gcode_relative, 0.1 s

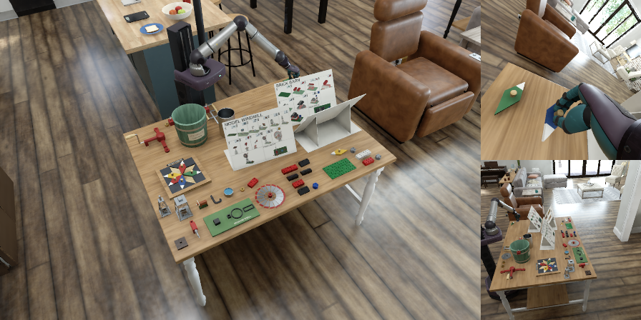R 476 520 94, 1 0 -100, 61 80 1, 6, tips 15 35 125, 24 56 126, 6 56 126, -9 41 64, -22 39 57. Base. Camera 1701 -1330 1556, -49 49 -72, 75 66 -5

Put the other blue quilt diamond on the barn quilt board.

G91 G1 X-1.1 Y-16.2 Z18.5 A0.1 B-0.1 C-2.7 S0.0
